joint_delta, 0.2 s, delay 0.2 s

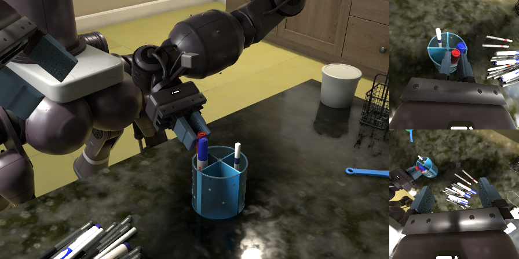R joints -45 116 39 144 -20 -35 -79, 525 -255 317, 61 44 -65, 60 -80 2, 94. L joints 69 36 -89 112 -36 -87 -84, 529 5 124, 88 -16 -45, -20 -98 -4, 17. Torso joints 56. Camera 984 -479 544, -59 62 -52, 72 69 1

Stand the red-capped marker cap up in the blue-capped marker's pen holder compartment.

L499501499505498495497514
